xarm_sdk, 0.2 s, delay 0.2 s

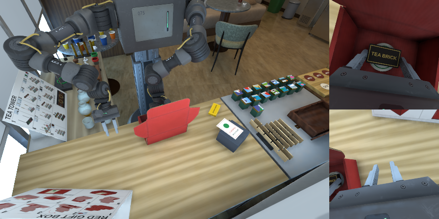R 514 -342 121, 47 1 -88, 3 -100 0, 32. L 483 -70 43, 50 2 -87, 3 -100 0, 90. Base. Camera 1025 -266 787, -63 23 -74, 34 94 1
right.set_servo_cartesian([514.1, -341.5, 121.1, 180.0, -27.8, 1.9])
right.set_gripper_position(248)
left.set_servo_cartesian([483.0, -69.9, 42.7, -179.8, -30.1, 1.8])
left.set_gripper_position(692)
base.move(0.0, 0.0, 0.0)

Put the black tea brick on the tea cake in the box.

right.set_servo_cartesian([513.6, -341.8, 121.2, 180.0, -27.9, 1.9])
left.set_servo_cartesian([483.0, -69.4, 39.6, -179.8, -30.1, 1.7])
left.set_gripper_position(655)
base.move(0.2, 0.0, 0.0)
